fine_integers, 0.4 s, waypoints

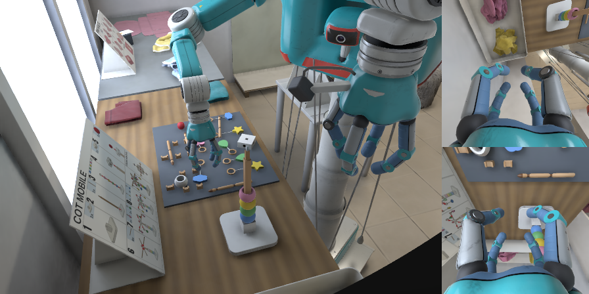R 487 -186 166, 16 22 -96, -22 96 18, 52, tips 0 -33 123, 33 0 123, 0 33 123, -33 0 123. L 604 256 495, 0 0 -100, 0 -100 0, 30, tips 0 22 123, 22 0 123, 0 -22 123, -22 0 123. Base. Camera 946 348 771, -55 -56 -62, -68 73 -6
48742,-18570,16623,-3067,29218,2973,5234,0,-3305,12313,3305,0,12345,0,3269,12273,-3294,0,12321,60421,25590,49513,-31414,0,32,3008,0,2193,12342,2178,0,12276,0,-2155,12297,-2176,0,12275,0,0,0

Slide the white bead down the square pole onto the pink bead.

50155,-30331,6518,-4431,31067,-94,5203,0,-3315,12311,3296,0,12350,0,3195,12265,-3240,0,12318,60434,25608,49509,-31415,0,24,3018,0,2193,12346,2205,0,12284,0,-2201,12271,-2202,0,12283,0,-3,-3
